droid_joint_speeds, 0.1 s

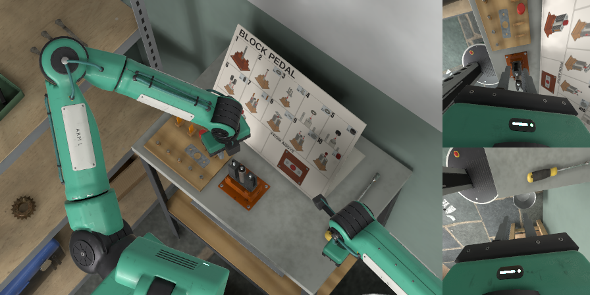R joints 122 41 -110 127 -69 78 -11, 426 -145 203, -1 1 -100, 100 0 -1, 29. L joints -43 136 42 126 110 -66 133, 458 236 164, 0 5 -100, 93 -36 -2, 26. Torso joints 604. Base. Camera -24 -319 1857, 26 31 -91, 65 -75 -7

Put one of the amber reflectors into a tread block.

[-0.01, 0.00, -0.01, 0.01, -0.02, -0.01, 0.00, 0.74, -0.16, -0.41, 0.05, -0.01, -0.26, -0.15, -2.04, 0.77, 0.008, 0.000, 0.000, 0.00]
